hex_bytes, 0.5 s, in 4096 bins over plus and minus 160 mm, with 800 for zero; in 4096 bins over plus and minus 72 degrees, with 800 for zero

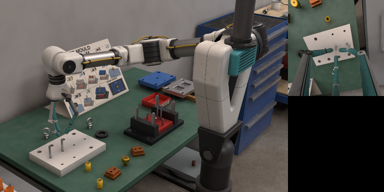R -293 765 1317, 1 100 0, -99 1 -13, 24, tips 0 -18 200, 16 9 200, -16 9 200. Base. Camera 1735, 1 42 91, 100 -3 0

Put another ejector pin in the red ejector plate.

7F5803870800800800DD0800800800800800800800800800800800800
